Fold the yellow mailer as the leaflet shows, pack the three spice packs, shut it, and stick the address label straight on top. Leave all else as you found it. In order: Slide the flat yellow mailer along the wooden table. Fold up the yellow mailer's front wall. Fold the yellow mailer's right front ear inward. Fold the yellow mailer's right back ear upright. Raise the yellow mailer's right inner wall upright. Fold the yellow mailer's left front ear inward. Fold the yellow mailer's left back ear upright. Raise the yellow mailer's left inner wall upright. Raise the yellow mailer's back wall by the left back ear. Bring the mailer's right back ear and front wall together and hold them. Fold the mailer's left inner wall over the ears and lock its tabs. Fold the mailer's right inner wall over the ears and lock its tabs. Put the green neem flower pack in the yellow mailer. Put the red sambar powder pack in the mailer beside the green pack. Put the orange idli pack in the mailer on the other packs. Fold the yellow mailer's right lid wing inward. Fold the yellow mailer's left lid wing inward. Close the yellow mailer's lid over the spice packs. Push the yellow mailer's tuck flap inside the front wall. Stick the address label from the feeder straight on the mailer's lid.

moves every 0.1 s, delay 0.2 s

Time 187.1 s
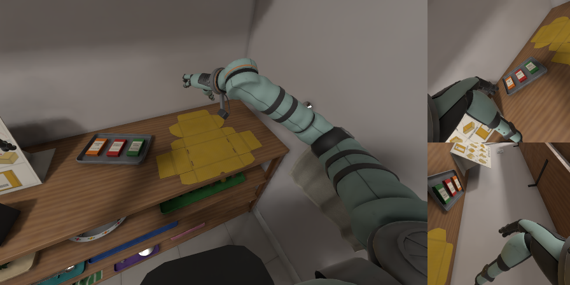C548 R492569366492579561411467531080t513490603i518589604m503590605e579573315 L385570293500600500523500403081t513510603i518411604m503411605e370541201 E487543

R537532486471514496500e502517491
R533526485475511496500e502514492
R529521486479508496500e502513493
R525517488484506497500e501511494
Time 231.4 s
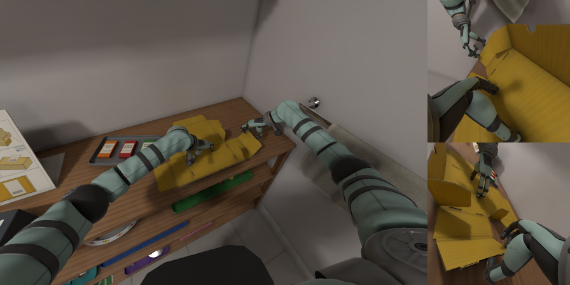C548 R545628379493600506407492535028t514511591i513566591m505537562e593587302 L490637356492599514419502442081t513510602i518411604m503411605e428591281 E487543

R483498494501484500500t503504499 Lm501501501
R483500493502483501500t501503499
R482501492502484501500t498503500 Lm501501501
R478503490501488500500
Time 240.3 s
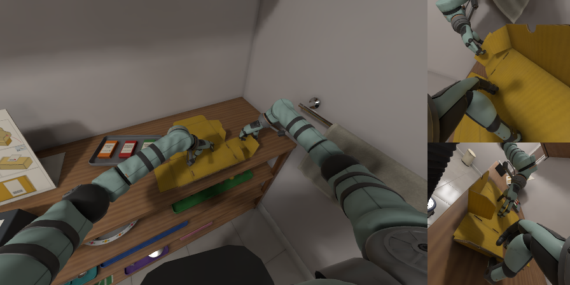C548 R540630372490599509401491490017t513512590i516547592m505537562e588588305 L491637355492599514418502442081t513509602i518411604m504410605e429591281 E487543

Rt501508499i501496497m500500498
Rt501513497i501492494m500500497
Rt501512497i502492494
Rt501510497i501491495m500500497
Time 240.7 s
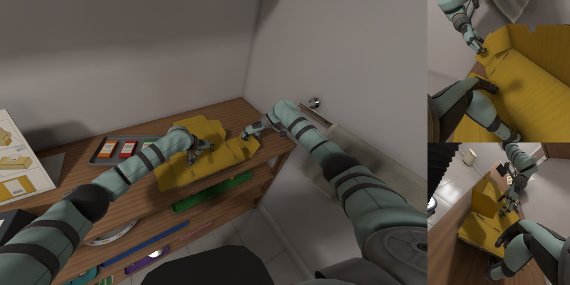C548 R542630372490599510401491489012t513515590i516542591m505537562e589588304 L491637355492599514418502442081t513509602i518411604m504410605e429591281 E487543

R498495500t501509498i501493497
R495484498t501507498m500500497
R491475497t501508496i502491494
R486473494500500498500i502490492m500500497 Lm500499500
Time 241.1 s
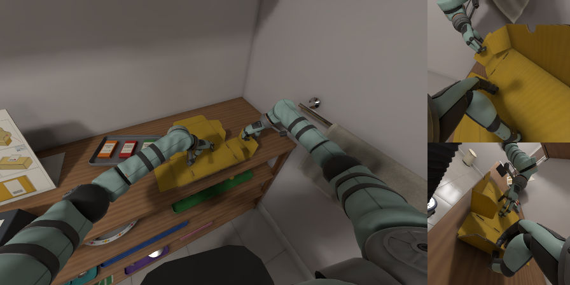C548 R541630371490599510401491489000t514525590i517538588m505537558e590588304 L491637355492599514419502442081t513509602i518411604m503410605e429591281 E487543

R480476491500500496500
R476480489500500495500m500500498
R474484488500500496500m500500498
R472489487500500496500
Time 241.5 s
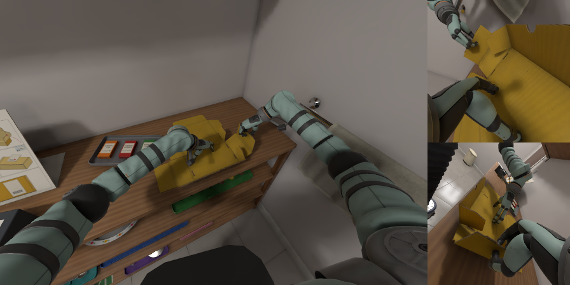C548 R536620369494599510401495489000t513526591i517538590m506537555e592584305 L491637355492599514419501442081t513509602i518411604m503410605e429591281 E487543

R471493487500500496500
R470498487500500496500
R473501488500500497500
R484501494
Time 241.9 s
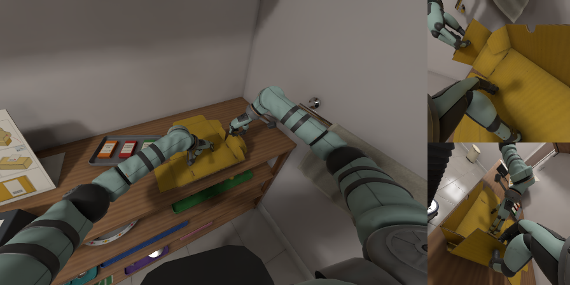C548 R524614363501599511401502489000t512526591i517539591m506537553e590582307 L491637355492599514419501442081t513509602i518411604m503410605e429591281 E487543

R494502499
hold
Ri503488489m500501500 Lm501499501
hold
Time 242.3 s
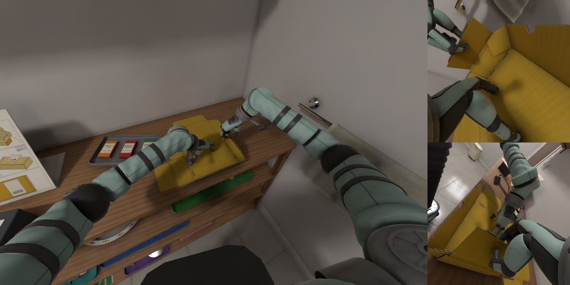C548 R518614360504599512401506489000t512526590i517540591m506537553e587582309 L491637356492599514419501442081t513509602i518411604m503410605e429591281 E487543

hold
Rt503506497 Lm502500500
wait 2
R509501506499500502500t502504499i502492494
R518500510499500504500t500501500i500498499 Lm502500501
R521501511499501505500t500499500i500501500
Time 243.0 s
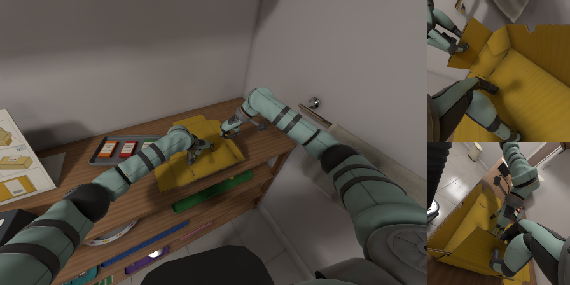C548 R518614360504599511401505489000t513526590i516540591m506538553e587582309 L491637356491599514419501442081t513509602i518411604m503410605e429591281 E487543

R520500511499501505500t500498499i500501500
R514495508500500504500t500497499i500502500
R508490504500500503500t500497500i500503501
R505488503499500503500t500493501i499510501m500499502
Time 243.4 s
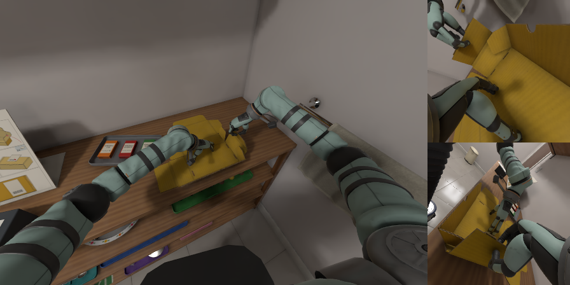C548 R526614364497599510401498489002t512524590i516541592m506538553e590582306 L491637356492599514419501442081t514509602i518411604m504410605e429591281 E487543

R505488503499500503500t500489501i498518500m500499506
R505489502500500503500t500487502i497521499m500498506
R504489502500500503500t500489503m500499506
R502493502t501495500m500500504
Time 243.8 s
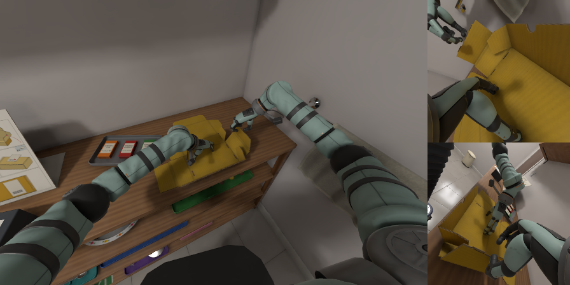C548 R529609365492599510401493489018t512515591i515554592m506537557e592581306 L491637355492599514419501442081t514509602i518411604m504410605e429591281 E487543

Rt499500499
R500499500t500503498m500500502
Rt500504499
Rt501504499 Lm500501500
hold
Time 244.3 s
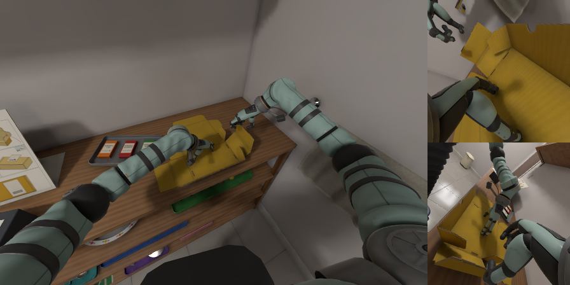C548 R530607366490599510401491489029t512509591i513565591m506537562e593580306 L491637355492599514419501442081t514509602i518411604m504410605e429591281 E487543

Lm500501501
Ri500501500
R494497498500499500500t500495502i500507503 L498493498
R486493496501498500500t500489508i500512509 L498472497500499499500m501501501
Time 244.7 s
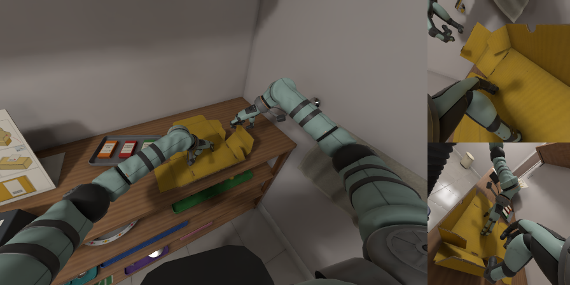C548 R530607366490599510401491489025t513513591i513565591m506536562e593579306 L491637355492599514419501442081t514509602i518411604m503410605e429590281 E487543

R480490493503497500500t500486512i500516513 L493457489502493495500t499501501
R478489491504496499500t500482510i500516508 L485459476504485490500t497503500m500500499
R477493491504495499500t502487505 L480467467505481488500t497503500
R477499493505494500500t500493501i500504500 L478475464505479487500t498503499
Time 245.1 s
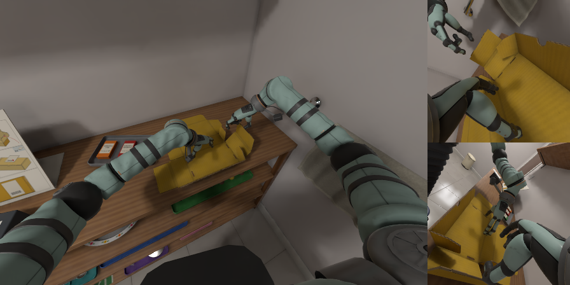C548 R525605363490599511401492486042t513503598i513579601m506536562e591579306 L489627352494599514422504438081t516506603i518411604m504411606e423589279 E487543

R478504496507493501500t499497500 L480484464506477487500t499502500
R479508498508493501500 L484489466506476489500
R480510499508493501500 L490494468507475492500
R481510499508493501500 L495499469508475494500
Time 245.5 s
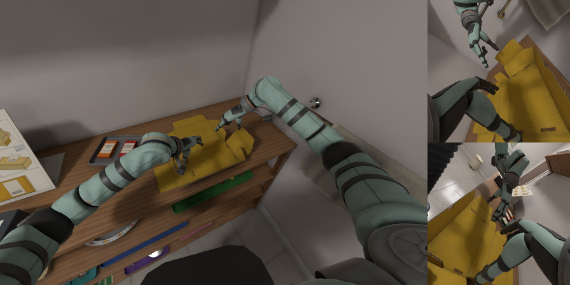C548 R515605362489598518403494477060t513490603i513589604m506536562e587581308 L482616339507597524447524418081t513510603i518411604m504411605e410598266 E487543

R481511498508493502500 L498503471508474496500
R481511498508493501500 L501507472507473498500
R481511498508493501500 L503508473507473500500
R481512498508493501500 L504508474507473500500
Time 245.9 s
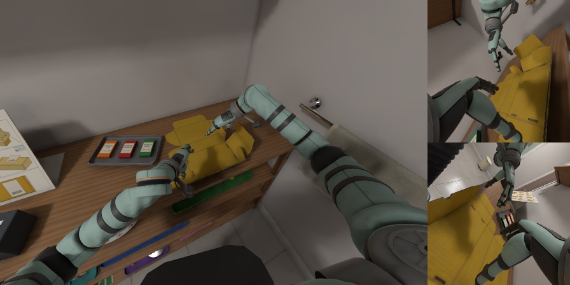C548 R506610362485595528406495465060t513489603i513589604m506536562e581585308 L479615326505593537484537409081t513511603i518411604m504411605e416614251 E487543

R486508499506495501500 L503506480506480500500
R494502499 L501502490
L500500497
L500500499500499500500
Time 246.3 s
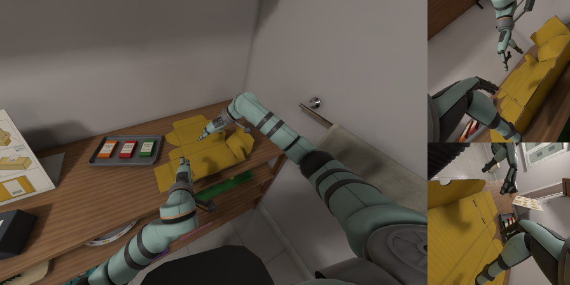C548 R498615362480591536410498456060t513489603i513589604m506536562e575589308 L479619316491589545517546413081t513511603i518411604m504411605e432624238 E487543

R500499499
hold
hold
hold
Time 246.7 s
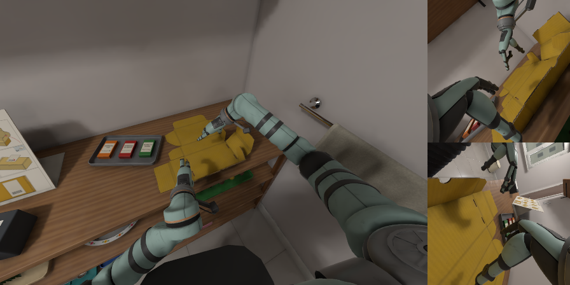C548 R498615362480591537410498456060t513490603i513589604m506536562e575590308 L480619316490588546519547414081t513511603i518411604m504411605e433624237 E487543

R500498498
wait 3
Lm500501500
Li498500500m500517499
Li496500500m500537488
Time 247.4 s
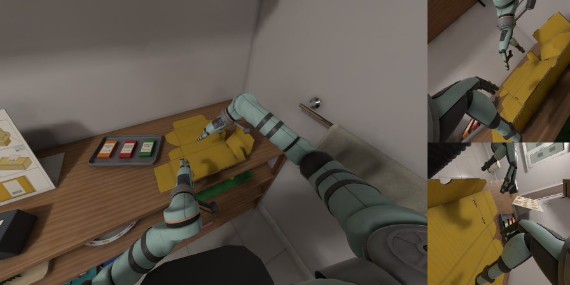C548 R498615362480591537410498456060t512490603i513589604m506536562e576590308 L480619316490588546519547414081t513511603i518411604m504411605e433624237 E487543

Li496500500m501546469
Li497500500m501535463
Lm501516473
hold
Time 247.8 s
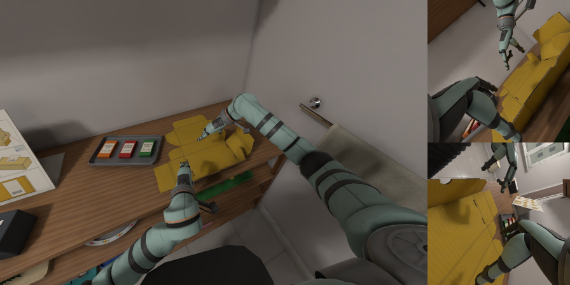C548 R498615362480591537410498456060t512490603i513589604m506536562e576590308 L480619316490588546519547414065t513511603i514411604m504455585e433624237 E487543

Lm501501495
Li500501500m500500496
R499502499 L499500499498500500500t500494501i499506501m500500497
R499509500 L498503500496499499500t500491500i499510498
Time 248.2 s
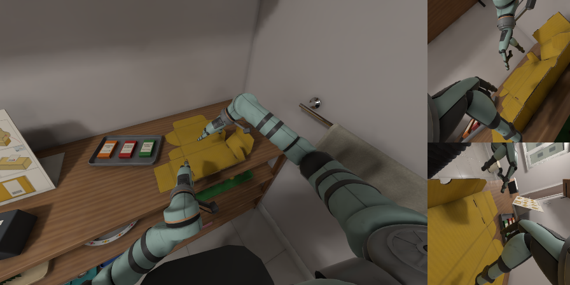C548 R498615362480591537410498456060t512490603i513589604m506536562e576590308 L480619316490588546519547414061t513511603i513411604m505464565e433624237 E487543

R499513501 L498504501494499498500t500489495i500515490
R499514501 L498504501493499498500t500487488i500514487
R498514500 L498505501494499499500t500489488i501510490e505500503
R498514500 L497505501494498499500t500490491i500503495e505500504
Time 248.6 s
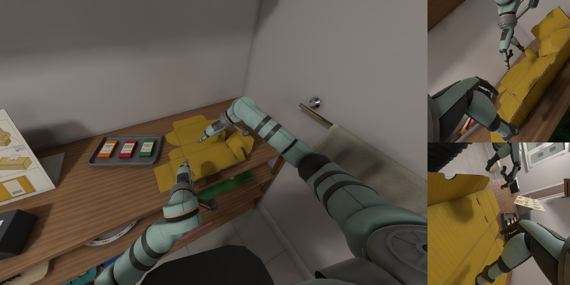C548 R498619363480591537410498456060t512490603i513589604m506536562e575591307 L479621316491592539521540411041t513499602i513427599m505464563e435624237 E487543

R499514501 L497504501494498498500t500496496i500503499
R499514501501499500500 L497504501494499498500t500497498
R498513501 L498505501493499499500t500498499i500501500
R499513501 L498505501493499499500i500501500
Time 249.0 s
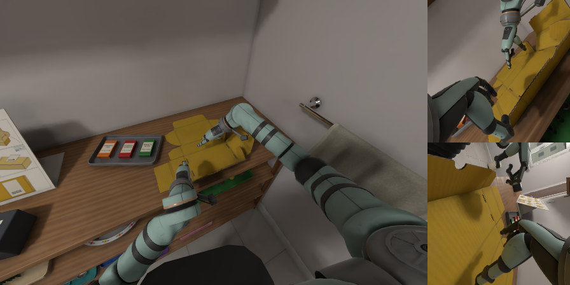C548 R497626363480591537410498456060t512490603i513589604m506536562e573594305 L478624317493595530524531408027t513488591i513433591m505464563e438625237 E487543

R499514500 L498505501494499498500
R498514500 L497505501494498498500
R499512500 L497507501495498499500
R500509500 L499512500
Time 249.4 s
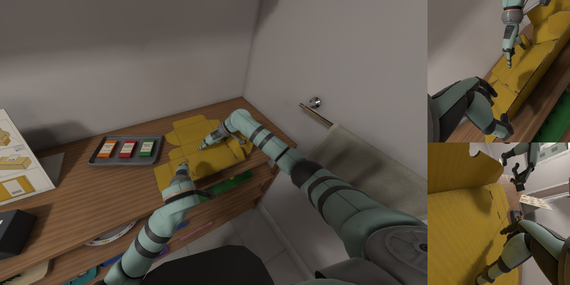C548 R497633364479591537411498455060t512490603i513589604m506536562e570596304 L477627317495598520526520406025t513487590i513435592m505464563e442625238 E487543

R500507499 L500515499t501500500
R499506499 L499515499
R500505499 L499511499
Rt502502501
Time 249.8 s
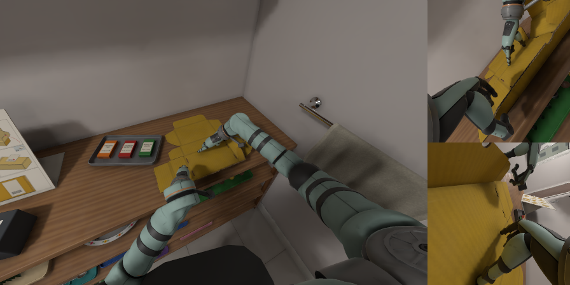C548 R497637365480590537411498455061t511488603i513589604m506536562e569598304 L477633318495599516527517405025t513487590i513435592m505464563e442625237 E487543

R500504500t503502501 L500500500
Rt505502501i502500500
Rt505503501
hold
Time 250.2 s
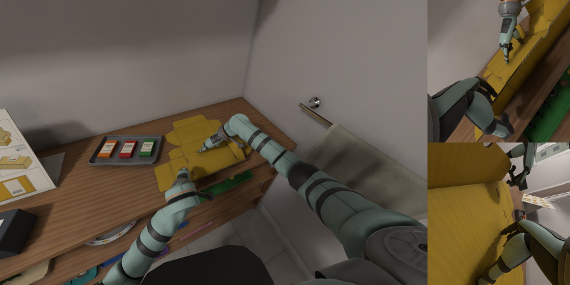C548 R496638365480590538411499455062t510488602i511589604m506536562e569598304 L477635318495598517527517405025t514487590i513435592m505464563e440625237 E487543

Rt506503501 L499499501
Rt507504502i503500501
L499499501
Rt507505502
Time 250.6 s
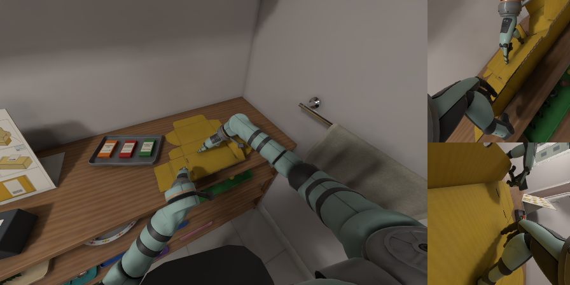C548 R496638365480590538411499455062t510488602i512589603m506536562e569598304 L477635318495598517527517405025t514487590i513435592m505464563e440625237 E487543

Rt507505502
Rt508505502
hold
Rt508505502i503499500 L501498499
L500497501500501500500e497499504
Rt509506502 L496493510500507500500e484495513
L493489517500514500500e470489523
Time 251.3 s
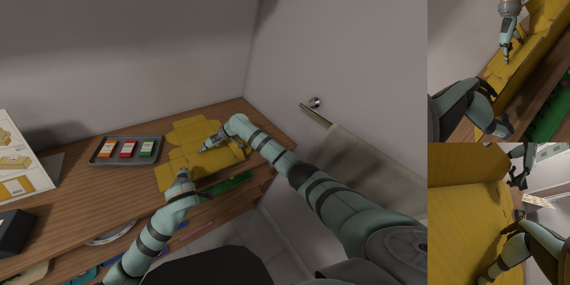C548 R497638365480590538411499455062t511488603i512589604m506536562e569598304 L477635318495598517527517405025t514487590i513435592m505464563e441625237 E487543

Ri503497501 L496488518500518500500e465485527
Rt509506502i503495501 L500490516500518500500t499500500e469484524
Rt509507502i502494502 L504491515500518499500
Ri502492503 L508491515500518499500
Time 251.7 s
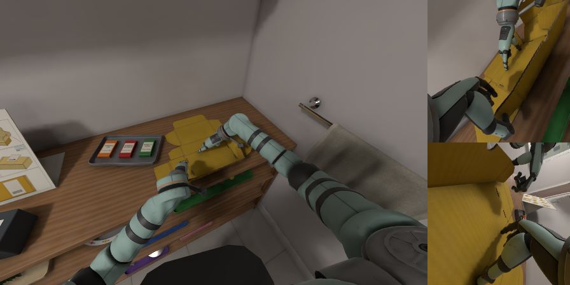C548 R496638365480590538411499455062t512488603i513590603m506536562e569598304 L475632324497598517510517402025t514487590i513435592m505464563e430621245 E487543

Rt509508503i502490504 L511492514500518500500
Rt510508503i503488504 L513494513500518500500
Rt510509503i503487503 L514495512500517499500
Ri502487503 L516496510500517499500t501499500
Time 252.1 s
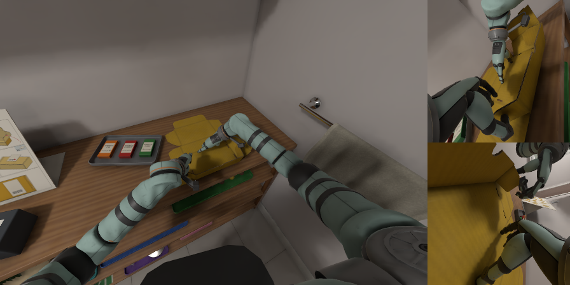C548 R497638365479590538411499455062t512488602i513589604m506536562e569598304 L479629331502598517483517403025t512487591i513435592m505464562e422614254 E487543

Rt509509503i502487503 L518497507500518500500
Ri502487503 L520499505500518500500
Rt508510503 L520501502500517499500
L520502499500517499500
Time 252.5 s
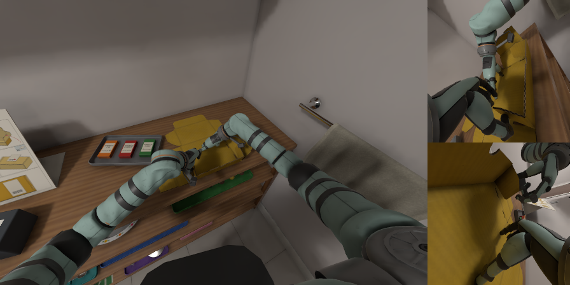C548 R496637365479590538411498455061t513488603i513587604m506536562e569598304 L486627335506598516457517411025t513487591i513435592m505464562e419608262 E487543

L520503496499517499500t501499500
Rt508511503 L519504494499518500500
L518506492500518500500
L515506491500515499500
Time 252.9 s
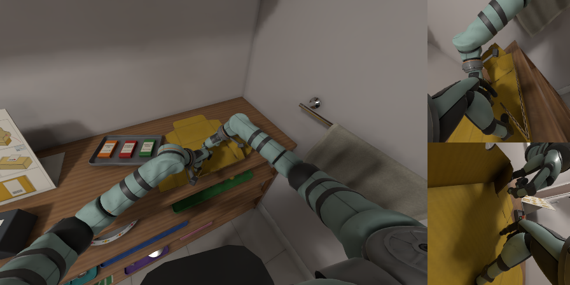C548 R496637365479590538411498455060t513488603i513586605m506536562e569598304 L495629335511599513436517425025t513487591i513435592m505464562e419604267 E487543

L508502494500509499500
Rt508511503
L500499499
Rt508512503 L499499500500499500500
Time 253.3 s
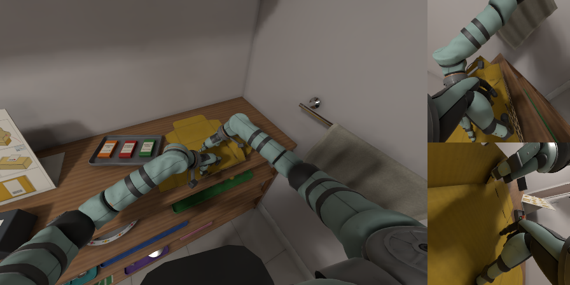C548 R496637365479590538411498455060t513488603i513586605m506536562e569598304 L501631332514598511421518441024t513486591i513435592m505464563e420602269 E487543

L496497503500496500500t501500500
L491495506500493500500t501501500
L486493507500494500500
L483493506500497500500
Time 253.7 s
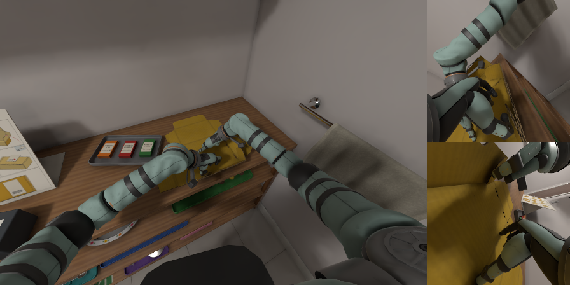C548 R496637365479590538411498455060t513489603i513586605m506536562e569598304 L500631333514598511422518439024t513486591i513435592m505464562e420602269 E487543

Rt508512503 L480494502
L478494498
Rt508513503 L478496494t499500500
L479498493500499501500
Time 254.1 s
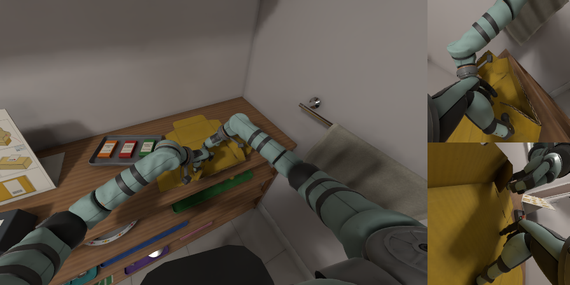C548 R496637365479590538411498455059t513489603i513585605m506536562e569598304 L493628335513598512426518435025t514487591i513435592m505464562e415601268 E487543

L482494502500495505500
L484488512500492509500
Ri503489502 L481484518500493508500
L478483520501496505500
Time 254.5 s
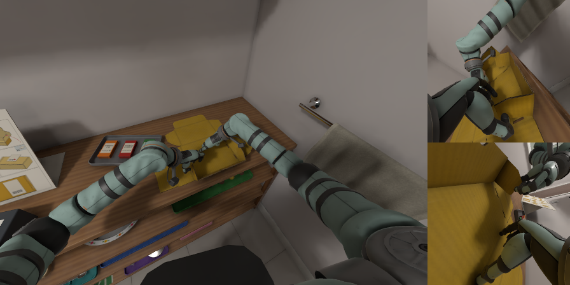C548 R497637365479590538411499455059t513489603i513585605m506536562e569598304 L484626334509599513428516433025t513487590i513435592m505464562e409599265 E487543

R501506500 L486489513
hold
Rt507511503
L500499500
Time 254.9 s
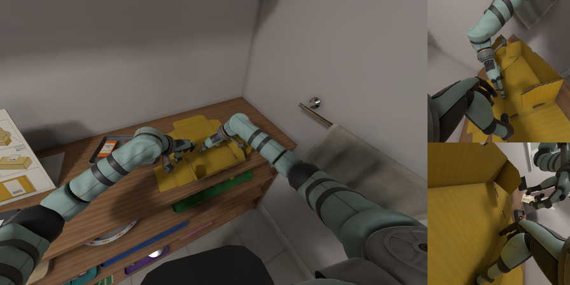C548 R496637365479590538411498455058t513489603i513585605m506536562e569598304 L476621340501599514431510428025t513487590i513435592m505464562e407593269 E487543

Rt507510502
hold
Rt507509502
Rt507509502 L501499499
Rt507508502 L512500489500503501500
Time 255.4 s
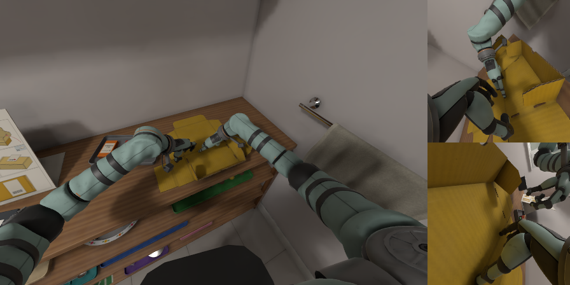C548 R496637365479590538411498455058t513489603i513584605m506536562e569598304 L475620341501599514431510428025t513487590i513435592m505464562e407593269 E487543

Rt506507501 L526500476500507502500
L534499469501509502500
Rt506507501 L536500467501510502500
Rt506506501 L537500466500510502500
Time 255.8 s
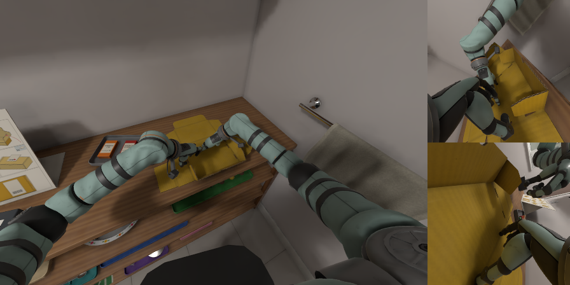C548 R497637365479590538411498455059t513489603i513584605m506536562e569598304 L483621334500599514426509433025t513487590i513435592m505464562e408594269 E487543

Rt506505501 L536501467500510502500
L526515476500507502500
Rt506504500 L513532488500504501500
L501527501
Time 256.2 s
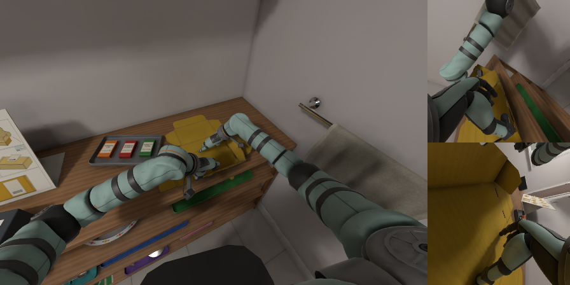C548 R496637365479590538411499455058t513490603i513584605m506536562e569598304 L499622320498599516417508445025t513487590i513435592m505464562e414597271 E487543

Ri502490502 L494509512
Rt508504500 L491499517
L490497518
Rt507504500 L489499520
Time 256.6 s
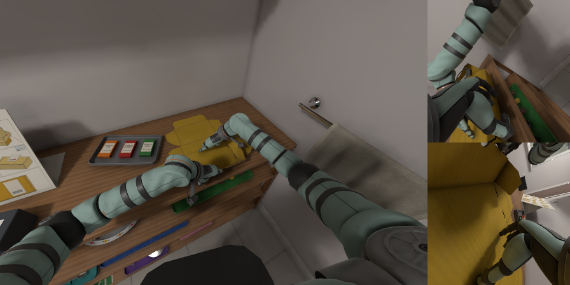C548 R497637365479590538411498455058t513490602i513584605m506536562e569598304 L499630321499599516416507447025t513487590i513435592m505464562e416601269 E487543

Rt506504501 L489500521
L492502515m501499501
Rt505504501 Li500499500
hold
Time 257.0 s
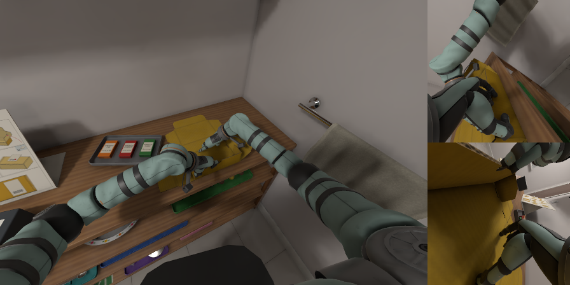C548 R496637365479590538411498455058t513489602i513583605m506536562e568598305 L495629329499599516416508447025t513487590i513435592m505464561e415597272 E487543

L497502503m500500502
Ri504490502 L499497499i499499500
L503490492m500500503
Rt504504500 L504481492
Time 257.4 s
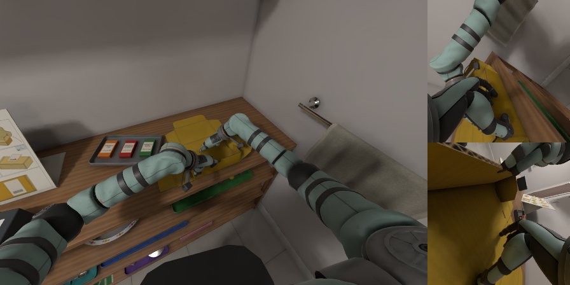C548 R496637365479590538411498455058t512490602i512583605m506536562e568598305 L495628329499599517416508447025t513487590i514435591m506463562e415597272 E487543

L501474496m499500500
L500480500
Rt504504501i503490502 L500492500
Lm500500499
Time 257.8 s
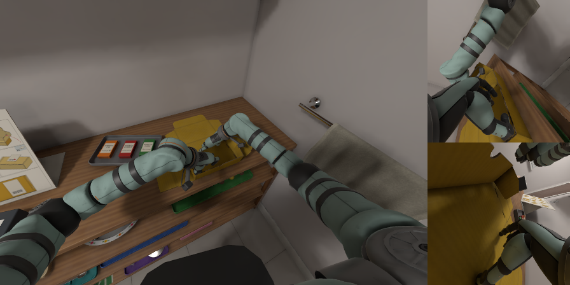C548 R496637365479590538411498455058t513490601i513584605m506536562e569598304 L496620326498599516416507446025t513487590i513434591m505463563e414594273 E487543

Rt504505501
Rt504505501
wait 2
Rt504505501 L485502512501497501500
Ri502490502 L470506523503494501500e488503492
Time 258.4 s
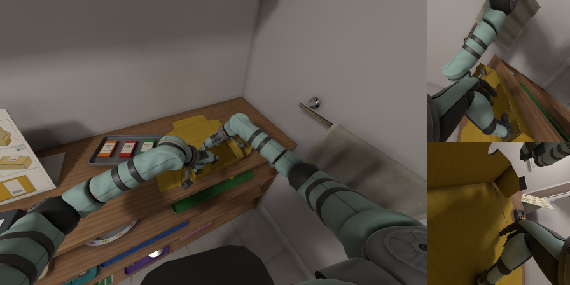C548 R496637365479590538411498455057t513490602i513584605m506536562e569598304 L496619326498599516416507446025t513487590i513434591m505463562e414593274 E487543

Rt504505502 L464507526504493501500
L463508526504492501500
L464507526505492501500
Rt504506501 L465508526505492502500
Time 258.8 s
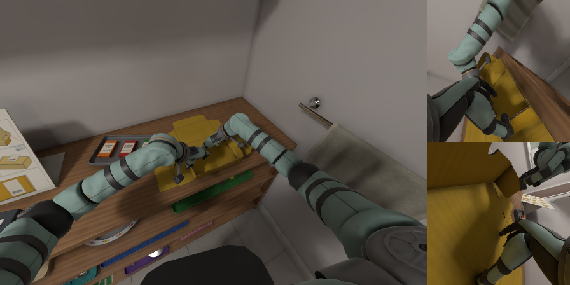C548 R496637365479590538411498455057t513490602i513583605m506536562e569598304 L485622334496598519420508441025t513487590i513434591m505463562e410593271 E487543

L465508526504493502500
Rt504505501 L465508526504493501500
Ri503491502 L466510525504492501500
L468514523504493502500
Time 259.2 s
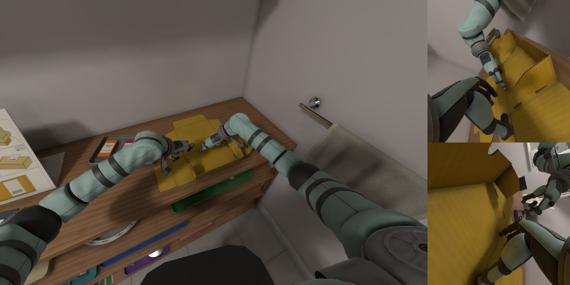C548 R497637365479590538411498455057t512490602i513583605m506536562e569598304 L469625346491597524427510432025t513487590i513434591m505463562e405593269 E487543

Rt504504500 L477525517504495501500
Rt504503500 L488533509
Rt504504500 L496526504501499501500
Rt504503500 L500514501
